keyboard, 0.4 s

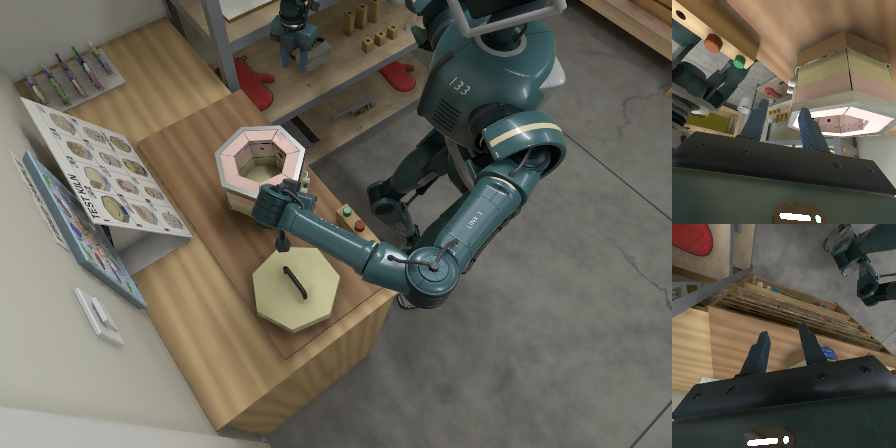R -99 873 934, -5 99 -10, 93 1 -37, 40. L -71 863 510, 16 80 58, -96 -1 28, 43. Base. Camera 1872, 1 89 46, 100 -2 0

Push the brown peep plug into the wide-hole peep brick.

R> d3 f6 w18 L> d90 f56 s7 i19 q3 l5
